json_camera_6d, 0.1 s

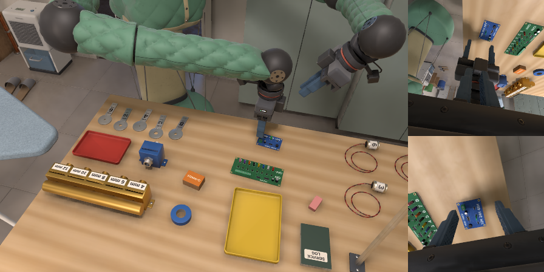R 177 -32 943, 1 68 74, 38 -68 62, 64. L 262 -121 819, -53 42 74, -34 69 -64, 14. Camera 1524, -1 -68 -74
{"right": {"position": [0.177, -0.032, 0.943], "rotation": [-0.926, -0.270, 0.264, 0.377, -0.684, 0.624], "gripper": 0.064}, "left": {"position": [0.262, -0.121, 0.819], "rotation": [0.772, 0.594, 0.225, -0.343, 0.688, -0.640], "gripper": 0.014}}

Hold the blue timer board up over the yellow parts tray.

{"right": {"position": [0.178, -0.015, 0.944], "rotation": [-0.923, -0.271, 0.274, 0.385, -0.684, 0.619], "gripper": 0.064}, "left": {"position": [0.262, -0.121, 0.820], "rotation": [0.772, 0.594, 0.225, -0.343, 0.688, -0.640], "gripper": 0.014}}
